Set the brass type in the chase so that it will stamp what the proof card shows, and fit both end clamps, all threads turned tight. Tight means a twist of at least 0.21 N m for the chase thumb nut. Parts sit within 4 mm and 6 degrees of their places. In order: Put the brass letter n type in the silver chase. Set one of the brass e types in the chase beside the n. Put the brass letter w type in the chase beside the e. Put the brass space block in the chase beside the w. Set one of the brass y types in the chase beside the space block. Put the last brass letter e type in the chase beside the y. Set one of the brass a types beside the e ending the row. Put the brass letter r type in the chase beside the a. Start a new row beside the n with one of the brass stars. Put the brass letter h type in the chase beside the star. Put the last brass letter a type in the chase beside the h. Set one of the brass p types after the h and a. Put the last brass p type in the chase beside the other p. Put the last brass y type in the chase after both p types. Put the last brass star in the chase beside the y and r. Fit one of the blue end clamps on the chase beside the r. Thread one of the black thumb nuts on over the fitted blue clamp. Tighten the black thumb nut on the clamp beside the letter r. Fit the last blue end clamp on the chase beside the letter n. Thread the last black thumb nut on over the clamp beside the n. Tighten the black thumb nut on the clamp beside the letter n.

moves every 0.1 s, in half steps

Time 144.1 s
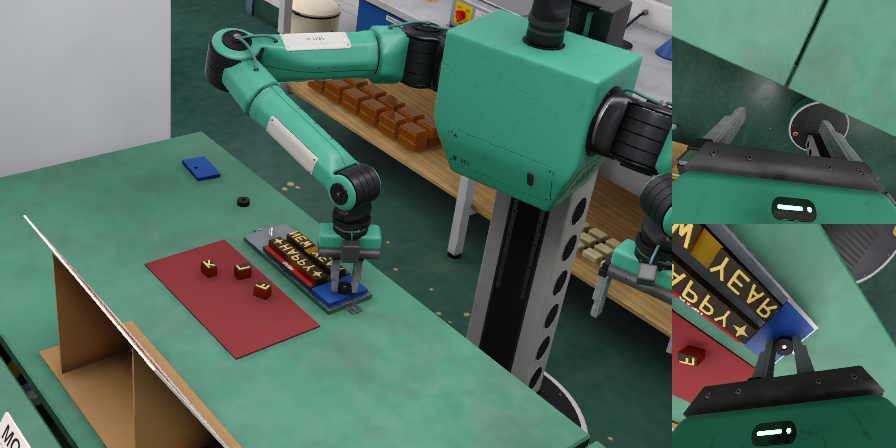C531 R528753617500600500600500501025e468671683 L632704535500600500422500562110e721664561

R497498501502612501500
R496498500500620500500
R496498500500622500500e499508502
R496498500502624501500
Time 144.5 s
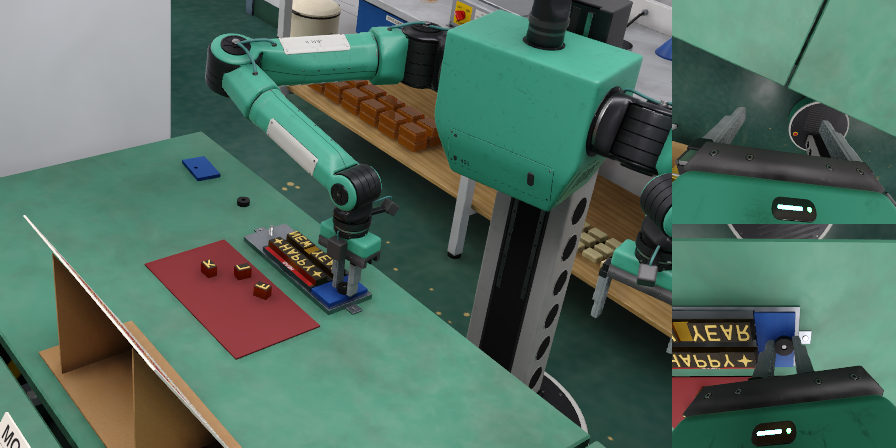C531 R529753617500600500566500425025e468674683 L632704535500600500422500562110e720664561

R496498500502624501500
R495498502500622500500
R495498502500622500500e497508505
R495498502502622501500
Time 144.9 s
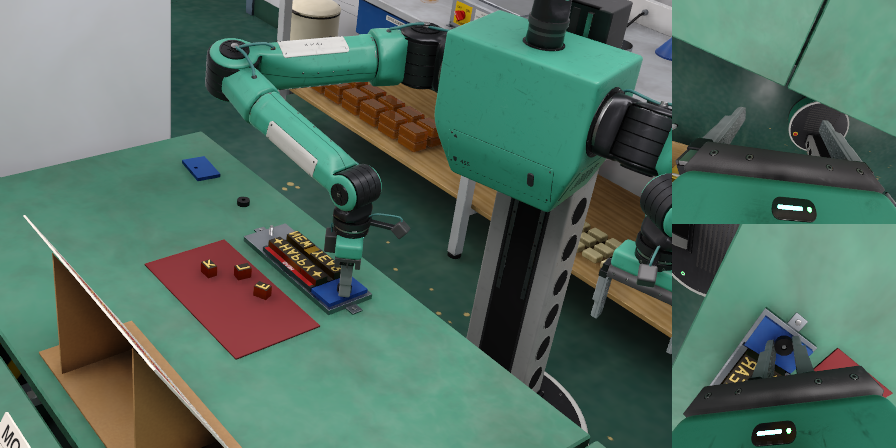C531 R529753617500600500494500400025e468676684 L632704535500600500422500562110e720664561

R495498502502624501500
R495498502503624499500
R494498504503622499500e502512501
R496498505503622499500
